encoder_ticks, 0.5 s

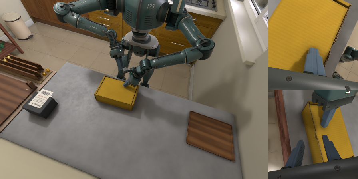R joints 88 40 -110 135 30 -55 17, 382 -21 141, 50 49 -71, 82 -1 57, 42. L joints 90 35 -110 103 88 -40 -7, 469 38 93, 16 -48 -86, -96 -29 -1, 0. Torso joints 426. Base. Camera 930 189 762, -55 -11 -83, -30 95 8
3044,2503,800,3589,2388,1423,2247,42,3068,2451,799,3217,3052,1590,1966,0,426,0,0,2048

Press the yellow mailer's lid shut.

3071,2617,751,3601,2333,1453,2208,28,3098,2468,838,3177,3150,1531,1876,0,432,0,0,2048
